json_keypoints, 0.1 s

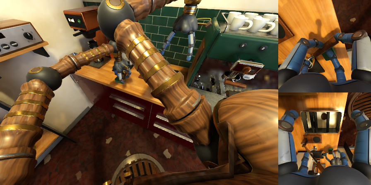R 595 -466 363, 0 0 -100, 0 100 0, 195, tips 0 -110 179, 109 0 179, 0 109 179, -109 0 179. L 782 -127 86, 2 -12 -99, -91 42 -7, 133, tips 0 55 178, 17 -1 173, 0 -98 179, -20 -1 174. Camera 113 -28 630, 62 -23 -75, -34 -94 0
{"right": {"points": [595.6, -465.6, 483.5, 595.4, -573.3, 363.5, 595.3, -357.9, 363.5], "thumb": [0.0, -109.6, 178.9], "index": [109.4, 0.0, 179.0], "middle": [0.0, 109.4, 179.0], "ring": [-109.4, 0.0, 179.0]}, "left": {"points": [779.7, -112.9, 205.3, 712.9, -95.1, 80.9, 851.8, -159.2, 91.6], "thumb": [0.0, 54.9, 177.8], "index": [17.0, -0.7, 172.9], "middle": [-0.4, -98.1, 179.1], "ring": [-19.6, -0.7, 174.1]}}

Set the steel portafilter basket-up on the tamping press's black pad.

{"right": {"points": [595.0, -466.0, 483.4, 594.9, -573.7, 363.4, 594.8, -358.3, 363.3]}, "left": {"points": [776.0, -124.9, 206.1, 718.0, -109.8, 81.2, 841.5, -171.0, 93.0], "thumb": [0.0, 21.8, 165.1], "index": [-4.0, -0.7, 158.9], "middle": [-0.7, -43.0, 177.1], "ring": [5.3, -0.6, 157.1]}}
